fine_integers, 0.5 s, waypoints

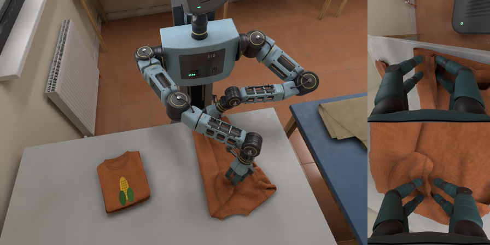R 562 62 830, 21 -19 -96, -45 85 -27, 20, tips 19 -19 131, 19 17 130, -19 17 131, -19 -18 131. L 260 -26 827, -1 -62 -79, 1 79 -62, 23, tips 19 20 131, 19 -19 131, -19 -19 131, -19 19 131. Base. Camera 829 -141 1753, -53 2 -84, 14 99 -6
56181,6178,83025,-7310,28719,-3550,1973,1868,-1934,13078,1857,1659,13038,-1857,1749,13080,-1857,-1763,13056,25989,-2625,82677,-121,-29665,10245,2261,1879,1980,13058,1857,-1901,13140,-1857,-1878,13099,-1857,1940,13072,0,0,0

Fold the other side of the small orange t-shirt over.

56026,6953,83776,-7343,28506,-3269,0,1861,-1030,12815,1857,575,12598,-1857,578,12587,-1857,-595,12607,26121,-1997,83360,-115,-29883,9574,48,1879,1107,12802,1857,-290,12568,-1857,-396,12592,-1857,533,12610,-15,-10,0
